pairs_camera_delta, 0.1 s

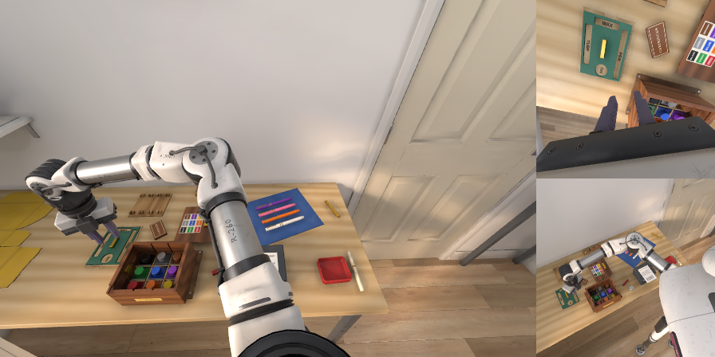R -462 167 591, 0 75 66, 87 -33 37, 30. Base. Camera 654, 0 -76 -65

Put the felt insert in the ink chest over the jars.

position x=-43 y=-16 z=+26 rotation rx=+0.5 ry=+11.0 rz=+10.2 | base forward=+0 left=+0 turn_left=+0.0
